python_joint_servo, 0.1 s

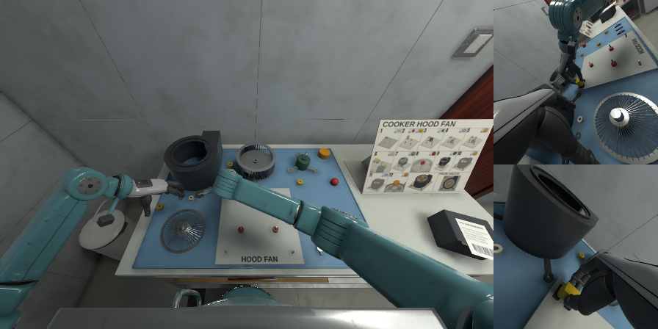R joints 47 -2 -69 78 3 -82 68, 487 68 848, 1 0 -100, 100 1 1, 14, tips 15 34 124, 24 62 125, 8 62 125. L joints 6 42 -3 117 64 -76 -29, 398 273 904, 0 0 -100, -62 78 0, 96, tips 15 12 123, 21 -106 124, 4 -106 125. Torso joints 351. Base. Head 0 49. Camera 131 0 1405, 66 0 -75, 0 -100 0
right.servo_j([0.817, -0.043, -1.199, 1.368, 0.053, -1.428, 1.190])
right.gripper.move(0.014)
right.move_thumb(0.015, 0.034, 0.124)
right.move_index(0.024, 0.062, 0.125)
right.move_middle(0.008, 0.062, 0.125)
left.servo_j([0.109, 0.741, -0.048, 2.046, 1.115, -1.333, -0.515])
left.gripper.move(0.096)
left.move_thumb(0.015, 0.012, 0.123)
left.move_index(0.021, -0.106, 0.124)
left.move_middle(0.004, -0.106, 0.125)
torso.move(0.351)
base.move(0.000, 0.000, 0.000)
head.move(0.000, 0.851)

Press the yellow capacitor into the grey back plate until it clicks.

right.servo_j([0.816, -0.045, -1.200, 1.362, 0.051, -1.424, 1.191])
right.gripper.move(0.000)
right.move_thumb(0.020, 0.070, 0.105)
right.move_index(0.021, 0.044, 0.118)
right.move_middle(0.005, 0.044, 0.116)
left.servo_j([0.110, 0.741, -0.049, 2.044, 1.115, -1.333, -0.515])
head.move(-0.003, 0.852)
